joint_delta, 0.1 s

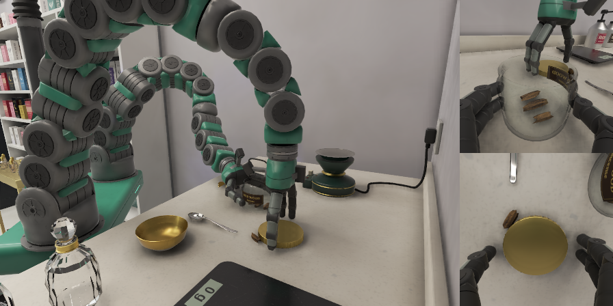R joints 14 9 5 23 -10 20 -74, 565 -387 24, 0 0 -100, 50 86 0, 111, tips 0 -65 146, 12 63 147, -12 63 147. L joints -28 12 24 33 116 14 -107, 549 -240 25, 36 -90 -24, -93 -37 0, 85, tips 0 51 146, 12 -51 147, -12 -50 147. Camera 411 -890 317, 10 96 -25, 99 -11 -3

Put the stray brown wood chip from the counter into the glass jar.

R501501500502499496500494t500503500i500496500m500496500 L500500500500500500500485t500467495i500526498m500526498
